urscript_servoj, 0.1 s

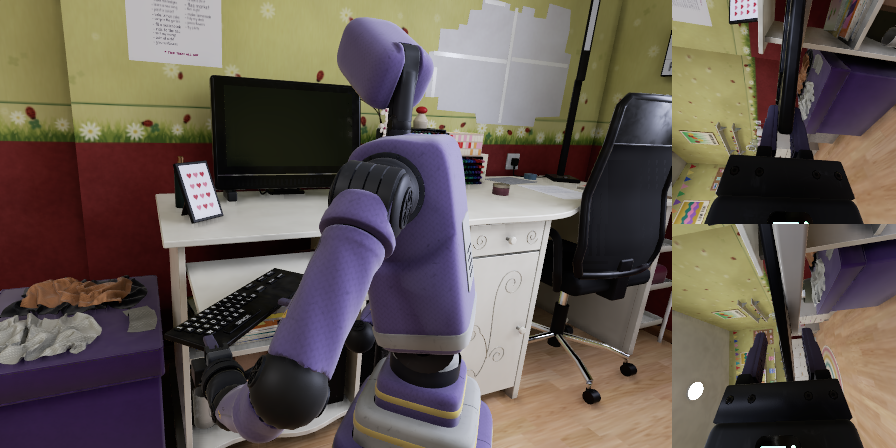R joints 12 26 -74 96 -87 -80 20, 318 -74 623, 99 -10 0, 0 0 -100, 40. L joints 16 48 -55 89 36 35 90, 373 110 626, 75 -66 0, 0 0 -100, 13. Torso joints 169. Camera -72 680 1062, 34 -90 -27, -93 -36 6
servoj([0.2115, 0.4603, -1.2973, 1.6738, -1.5168, -1.4013, 0.3493]) # right
rq_move(105) # right
servoj([0.2861, 0.8377, -0.9583, 1.5570, 0.6225, 0.6114, 1.5775]) # left
rq_move(206) # left
set_torso([0.169])

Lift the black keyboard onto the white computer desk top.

servoj([0.2588, 0.4640, -1.3029, 1.6613, -1.4701, -1.3973, 0.3516]) # right
servoj([0.2860, 0.8352, -0.9589, 1.5529, 0.6228, 0.6205, 1.5812]) # left
rq_move(255) # left
